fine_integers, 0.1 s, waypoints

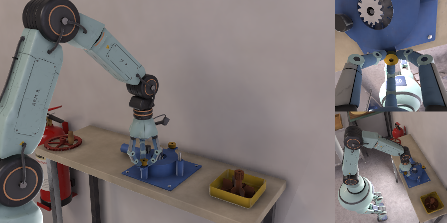R 403 -69 69, 0 0 -100, -73 -68 0, 21, tips 0 -19 146, 16 10 146, -16 9 146. Base. Camera -453 -739 606, 78 53 -32, 56 -83 0
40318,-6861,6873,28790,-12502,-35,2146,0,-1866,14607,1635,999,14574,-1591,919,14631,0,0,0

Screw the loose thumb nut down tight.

40338,-6805,6887,25406,-18440,-44,676,0,-866,14107,335,299,13874,-391,19,13931,8,20,-4
